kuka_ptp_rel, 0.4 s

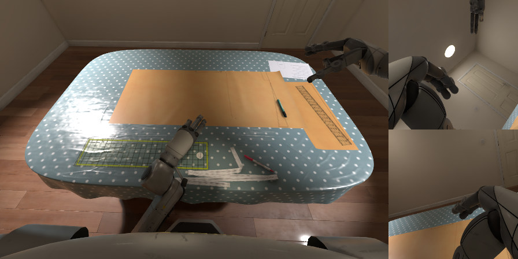R joints 14 60 17 109 -97 61 -132, 580 -337 404, 29 77 -57, 96 -27 13, 104, tips 9 -10 133, 26 112 135, 7 113 135, -11 43 71. L joints -14 6 -38 120 -43 -3 20, 487 5 188, 88 -29 -39, -23 46 -86, 59, tips 12 -13 134, 26 -89 135, 7 -88 135, -11 -43 72. Torso joints 724. Camera 126 0 664, 60 2 -80, 3 -100 0

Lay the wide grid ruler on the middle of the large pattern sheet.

R: PTP_REL {A1 -0.03, A2 0.02, A3 0.05, A4 0.01, A5 0.04, A6 0.01, A7 -0.01}
L: PTP_REL {A1 7.60, A2 -0.75, A3 -8.33, A4 3.95, A5 19.43, A6 -34.71, A7 15.92}
L: GRIP(59.3)
